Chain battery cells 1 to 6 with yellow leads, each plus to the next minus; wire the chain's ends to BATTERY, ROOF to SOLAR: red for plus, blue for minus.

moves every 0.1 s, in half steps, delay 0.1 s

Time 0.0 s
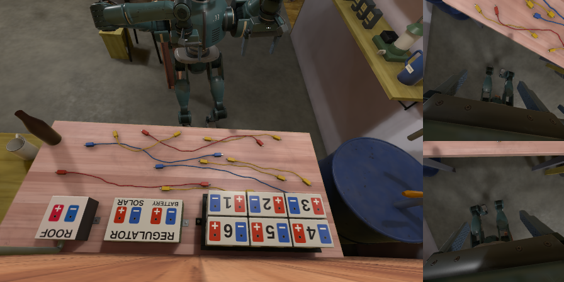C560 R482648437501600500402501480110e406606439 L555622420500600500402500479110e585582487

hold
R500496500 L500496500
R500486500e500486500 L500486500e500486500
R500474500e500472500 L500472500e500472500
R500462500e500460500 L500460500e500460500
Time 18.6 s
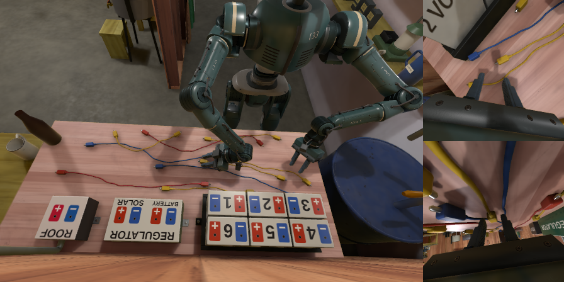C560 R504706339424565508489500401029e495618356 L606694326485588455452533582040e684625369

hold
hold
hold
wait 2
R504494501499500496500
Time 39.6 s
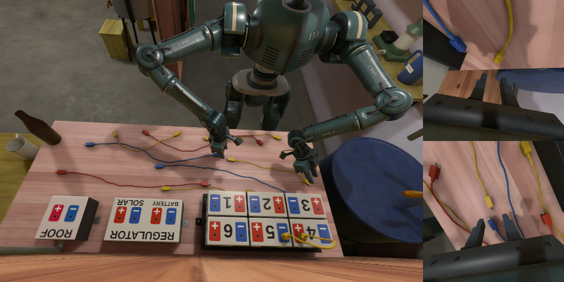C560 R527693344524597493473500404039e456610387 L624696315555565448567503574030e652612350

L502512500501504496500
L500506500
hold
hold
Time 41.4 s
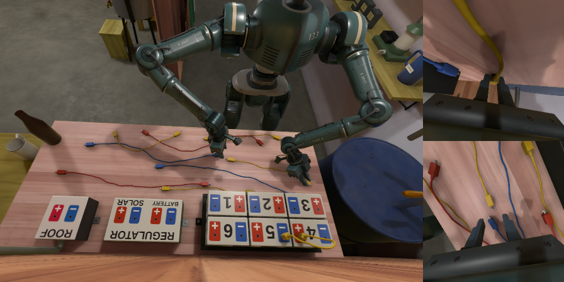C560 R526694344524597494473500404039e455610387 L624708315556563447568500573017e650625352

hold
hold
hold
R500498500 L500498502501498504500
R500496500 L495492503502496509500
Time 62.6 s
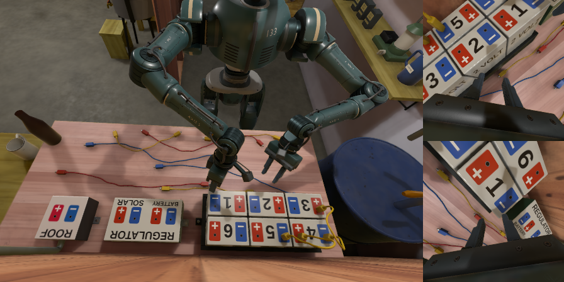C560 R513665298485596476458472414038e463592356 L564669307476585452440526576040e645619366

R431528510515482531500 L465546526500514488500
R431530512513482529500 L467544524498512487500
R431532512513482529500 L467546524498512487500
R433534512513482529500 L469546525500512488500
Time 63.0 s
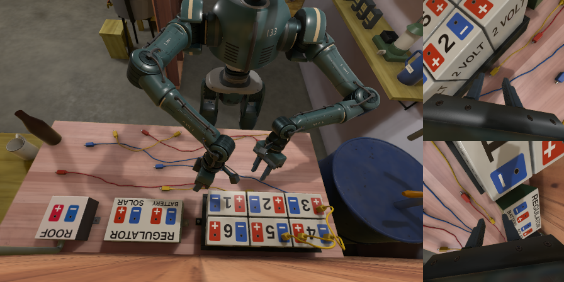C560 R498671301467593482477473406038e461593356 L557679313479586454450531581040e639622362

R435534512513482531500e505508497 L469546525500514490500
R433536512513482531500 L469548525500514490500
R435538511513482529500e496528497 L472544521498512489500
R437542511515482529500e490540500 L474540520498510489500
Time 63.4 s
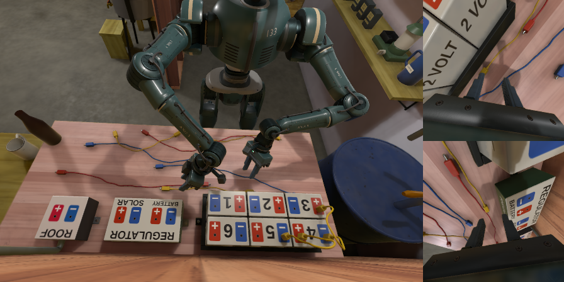C560 R484678303450585484495479402038e461595356 L550689318482588456461535585040e632627360

R439546509515482529500e494546499 L481532515499508492500
R444548508513482529500e496548497 L488520510501506494500
R450552509513482529500e498556502 L495510503
R456552508511482528500e504556501
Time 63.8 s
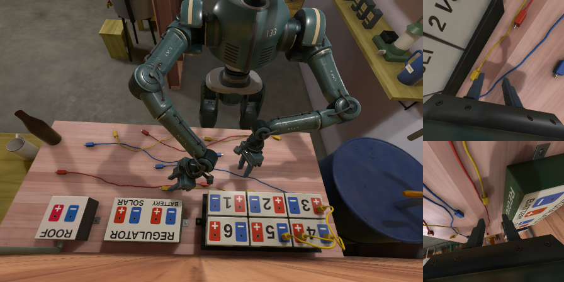C560 R471688305435574485512490401038e459605355 L547695320485589456468537587040e627630359

R466548506508486522500e504552503
R479540504507490516500e503544505
R487528504504494509500 L502500500
R496516501
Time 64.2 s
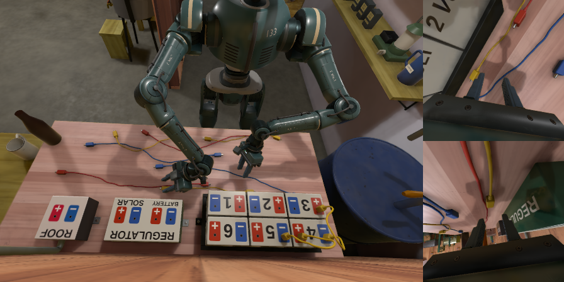C560 R465698306426565483522499402038e460616356 L547695320485589456468537587040e626630358

R498506500
R500502500500500500500
hold
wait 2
R500510500500502500500
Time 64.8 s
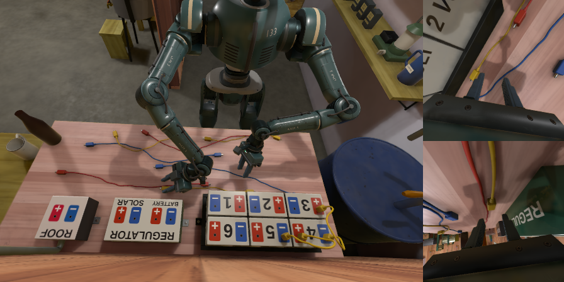C560 R464699306426564483522500403038e460618356 L547695320484589456468537587040e627630359

R500522500500504500500
R500532500500504500500
R500532498
R500522500
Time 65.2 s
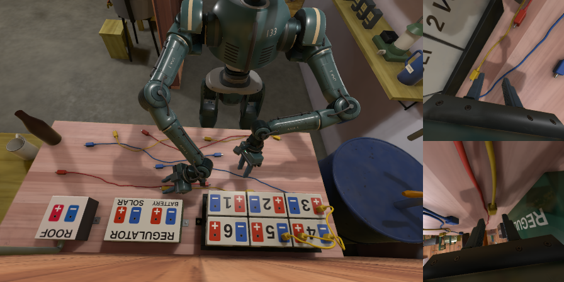C560 R464703306425564485520500402038e462621356 L547695320484589456468537587040e627630359

R500510500
R500504500
hold
R500500500
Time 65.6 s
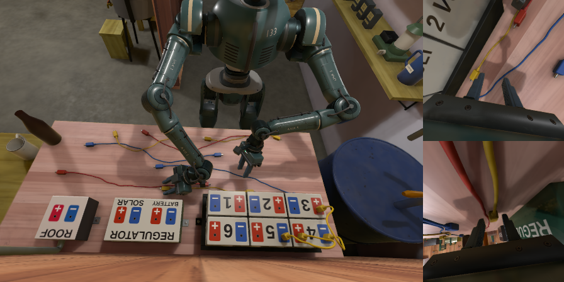C560 R464706306425564485520500402038e463623356 L547695320484589456468537587040e627630359

R500500500500500500462
hold
hold
hold
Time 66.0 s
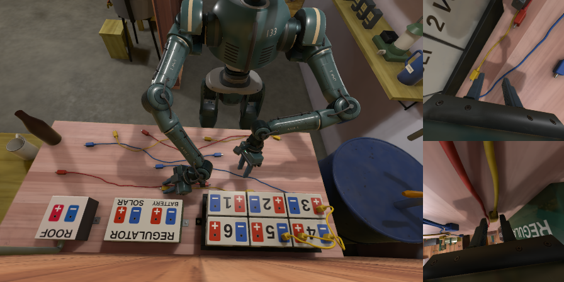C560 R464706306425564485520500402023e463623356 L547695320484589456468537587040e627630359

R500500500
hold
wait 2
R502496500499502496500 L500498500
R504490503498504491500 L498496500
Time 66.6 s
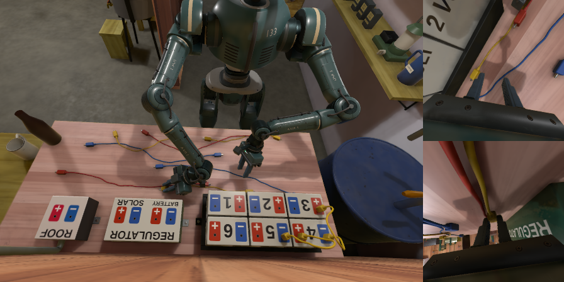C560 R464706306425565485520500402016e463623356 L547695320484589456468537587040e627630359

R509482506495508485500 L498494502
R513474508493510480500 L497494504
R518468511493514474500 L497496504
R522466514491516470500 L495500503502500502500
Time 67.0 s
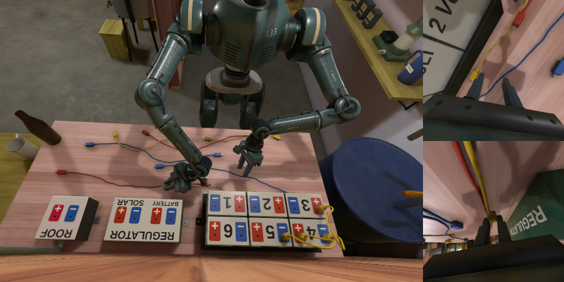C560 R466702307433573486514494401016e458620357 L546694321485589456468537587040e627630358

R524466515490516468500
R524466513490516468500 L498504502
R526466513490518468500 L500504500500502500500
R528468515492518468500e462476519 L500504500
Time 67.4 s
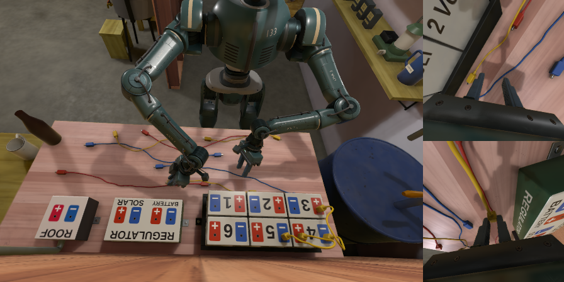C560 R471694310450586487499485401016e448614361 L545695321483589457468536587040e626630358

R528468515492516468500
R528468515490516468500
R528468515490516468500
R528468515490516468500
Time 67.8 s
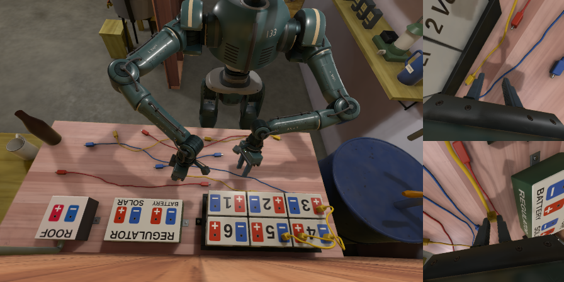C560 R477688314470594486482480404016e440610366 L546695321483589457468537588040e627631358

R528470515490516468500
R528470515491516470500
R527470517492516468500
R527468517490516468500
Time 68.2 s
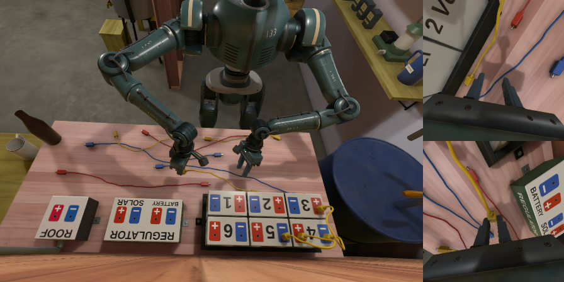C560 R483681317490598481466479408016e432609372 L546695321483589457468537588040e627631358

R527470519490516468500
R527470519490516468500
R525468519490516468500
R523468520492516468500
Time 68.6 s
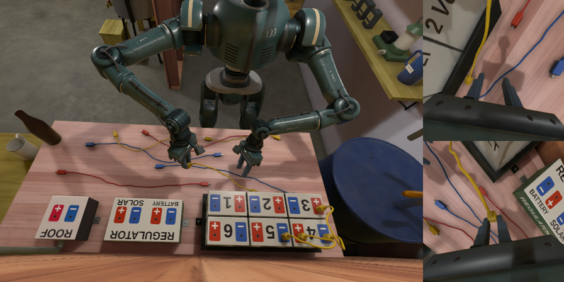C560 R489674321511596474451482415016e424609380 L546695321483589457468536588040e627631358

R520468522492516468500
R518468524490516468500
R513466527490516468500e470492553
R509466526489516470500e472494556
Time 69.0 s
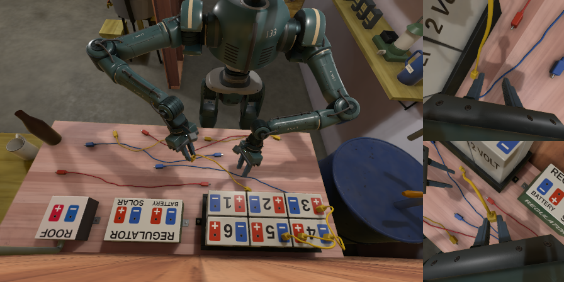C560 R493667326529589465438490423016e418610390 L546695321483589457468536588040e627631358

R504470525491514472500
R498476524493514474500
R495482517494510479500
R494490511496506487500
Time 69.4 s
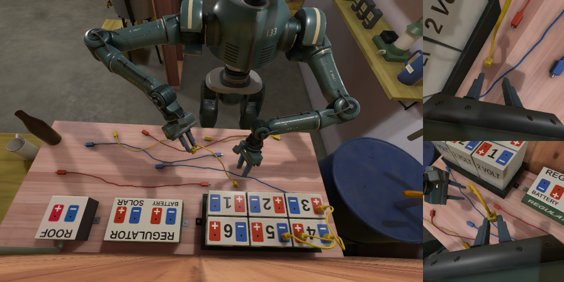C560 R493661331542579455428499430016e412609402 L546695321483589457468536588040e626630359

R497496506497502493500
L500500500
R500500500500500500500
hold
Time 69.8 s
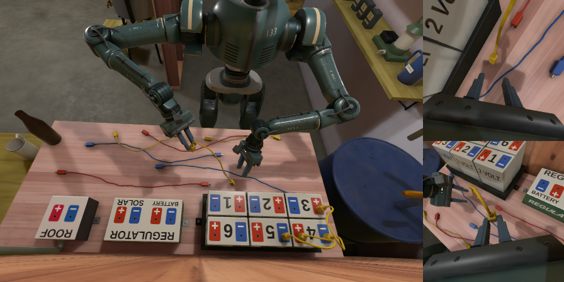C560 R493660332545576453427501432016e411609407 L546695321483589457468537588040e626630359

hold
hold
L497502495502502498500
L492506488506506499500
L486512479510512500500
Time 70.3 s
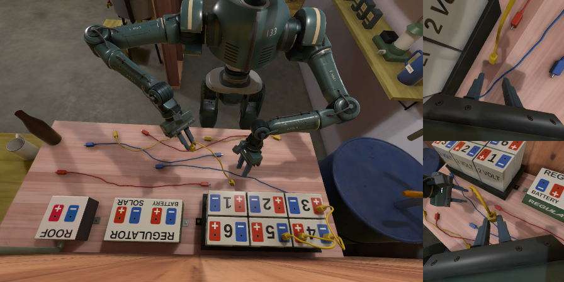C560 R493660332544577454427501432016e411609406 L545695321483589458469536588040e626630358

L479520472514518499500
L473526469516520499500
L473530469514520499500e458498486
L478530478510514500500
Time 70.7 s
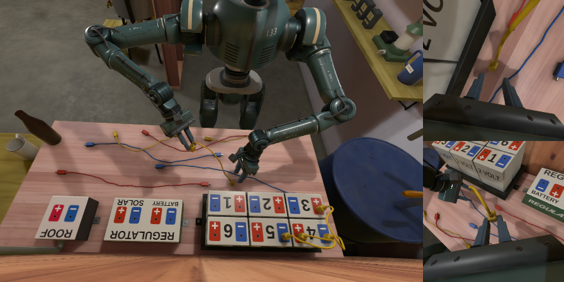C560 R493660332544577454427501432016e411609406 L541699315480593469480527594040e621630356

L482526485506508499460
L487522492
L491514496
hold
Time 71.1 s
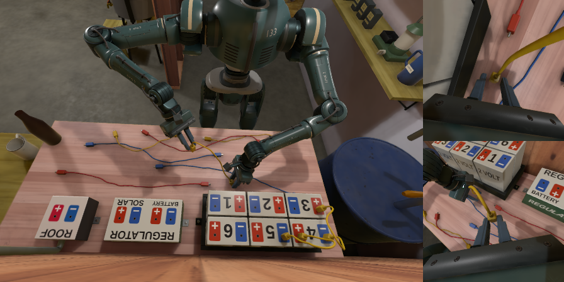C560 R493660332544577454427501432016e411609406 L537705312479595476487522597027e614631355

hold
L500502500
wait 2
R503498492 L502492502500496502500
R508496481500502500500 L504478503502492502500
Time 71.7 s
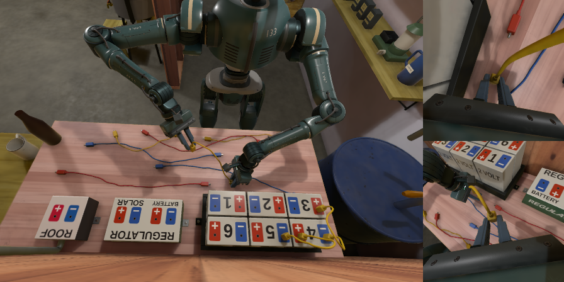C560 R493660332544577454427501432016e411609406 L537706312479595475487522597018e613632355

R515492462500504500500 L508454501501484504500
R520488447500506500500 L512432500503478507500
R526484434500506500500 L513414496502472511500
R528482426500508500500e535494429 L514406490502468513500
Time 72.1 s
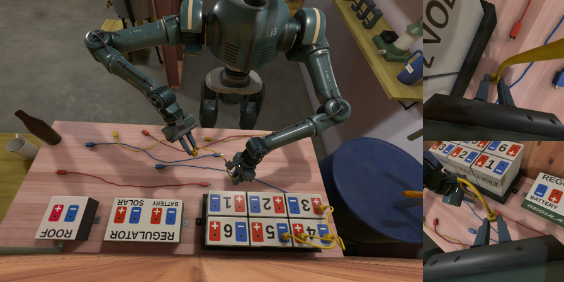C560 R495659325543577453425501433016e413609399 L538697312478594474476521595018e617628355

R530482422500508500500 L514404478502466513500
R529482420498508500500 L514406468500466512500e515458495
R529482420498508500500 L516412456499466514500
R529480420500508500500 L516416446497468514500
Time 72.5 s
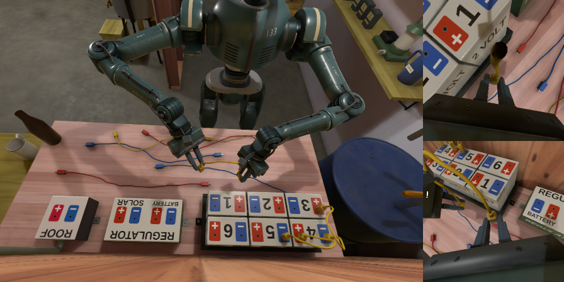C560 R502655309541577451422501438016e421609384 L541677308477592469452517586018e623621354

R530482422500508500500 L516426436496468513500
R530484422500508502500 L513434427495468515500
R531484420498508500500e556488447 L513446417493468515500
R531484420498508500500 L515458409491468515500
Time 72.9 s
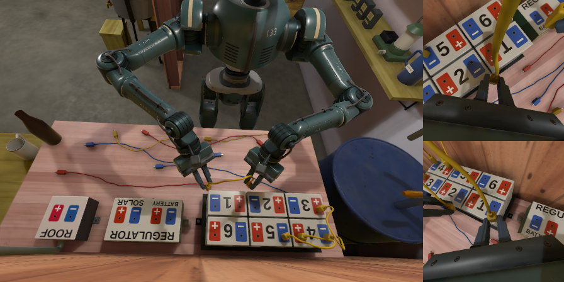C560 R509651292538577449419501442016e432608372 L545660295475589461431512571018e623615354

R529486420498508500500 L513474405491468517500e471494491
R529490420500508500500 L512490403491468517500e465500492
R528496422500508500500 L509506404489470516500e461508493
R527502428498508502500 L508520410489472514500e454514494
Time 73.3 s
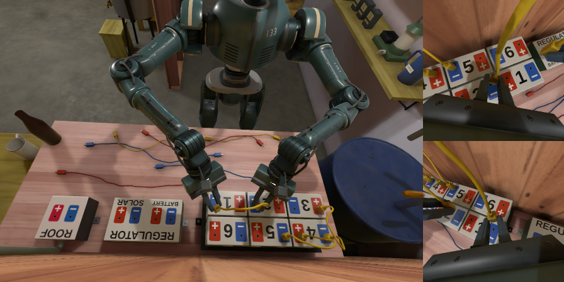C560 R515649275535577447415501447016e446606361 L548654275476583450415507552018e617614352

R521508441498506502500 L507526428490476512500e458516494
R516510456500504500500 L505526448492482509500
R509510475 L501522472495490505500
R502508490498502500500 L500514488
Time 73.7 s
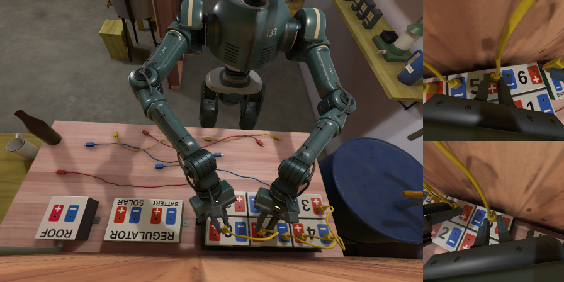C560 R521650262532577445413501450016e460607355 L550659259478578441407501536018e608616351

R498506498
L500502500
R500500500
hold
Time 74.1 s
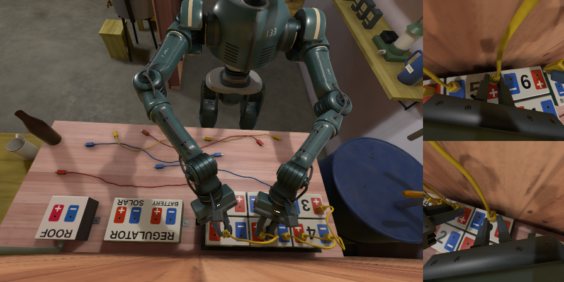C560 R521651261532577444413501451016e461608355 L550661258479577440406501535018e607617351

hold
hold
L500508500
L498516500
L498520500
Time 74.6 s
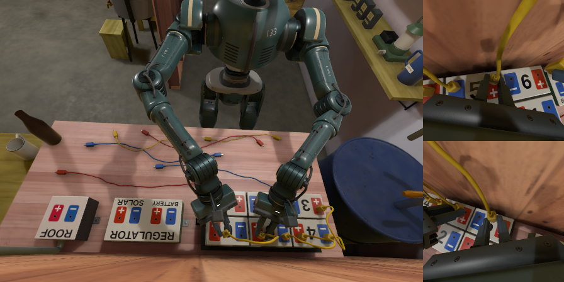C560 R521651261532577444413501451016e461608355 L550662258478577440406501535018e607618351

L500520500498500498500
L502518502
L503522505
L504542503
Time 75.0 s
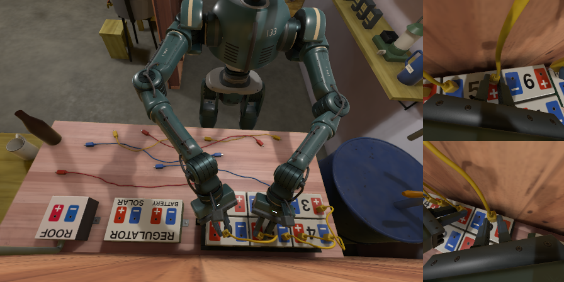C560 R521651261532577444413501451016e461608355 L550664258479576438406502535018e606619351

L502560500
L502566500
R499508492502500500500 L502566500
L500536498511500498500
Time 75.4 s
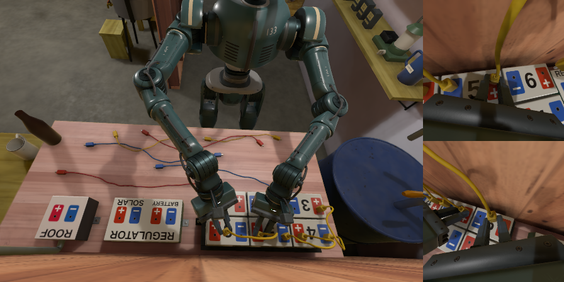C560 R521650262532576444413501451016e461608355 L550666258478574436406503535017e607622351

L500508498
L500502498
hold
hold
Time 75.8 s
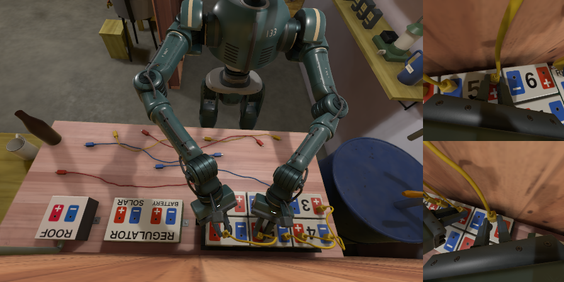C560 R521652261532577445413501451016e462608355 L550666258479576439406502535017e606621351

hold
R500500500
L500500498500500500514
hold
hold
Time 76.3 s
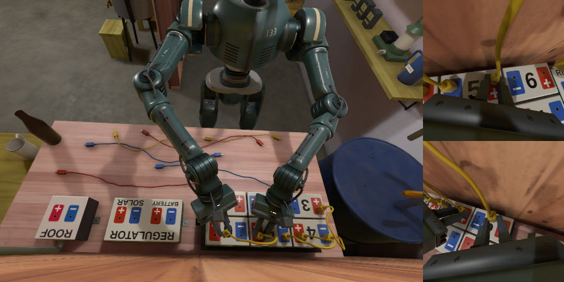C560 R521651261532577445413501451016e462608355 L550666258479577439406502535022e606621351

hold
hold
L501494504
L502486509
L508476514e525480498
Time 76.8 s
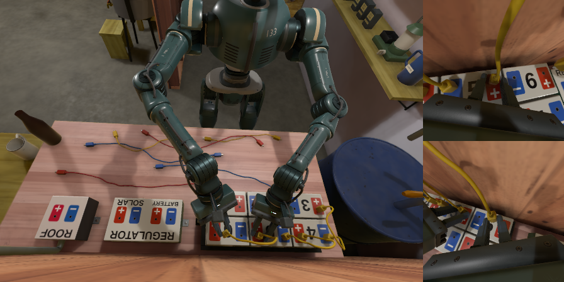C560 R521651261532577445413501451016e462608355 L550666258479577439406502535031e606621351

L511468520e533480500
R506502499 L516464525
R512504500 L519470528
R526508501 L526478527
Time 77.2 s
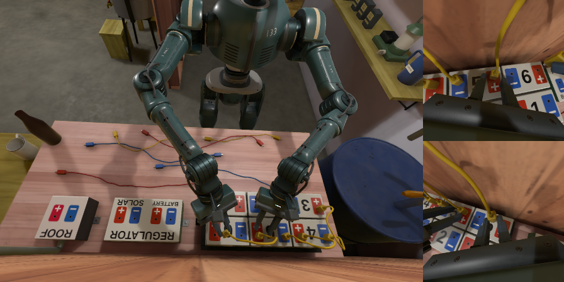C560 R521651261532577445413501451016e462608354 L552660262479576439406502535031e613617351

R539512499 L529484528
R547520498 L532492526
R551526499 L534500525
R543530500 L533506522
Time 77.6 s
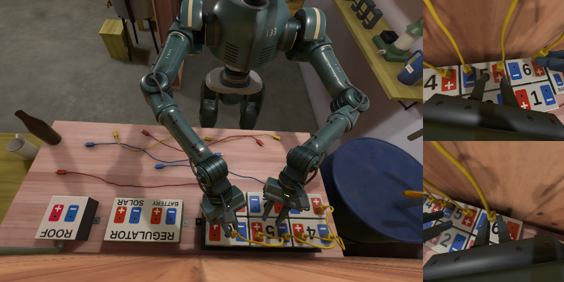C560 R529654261532577445413501451016e467609353 L558656268479576439406502535031e623617354

R533528500 L529508520
R516520499 L521508516
R508512501 L514504511
hold
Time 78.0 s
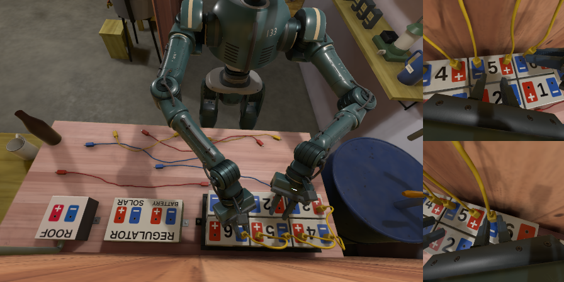C560 R536659261532577445413501451016e473612352 L564657272479576439406502535031e630618357

hold
L500502500
hold
hold
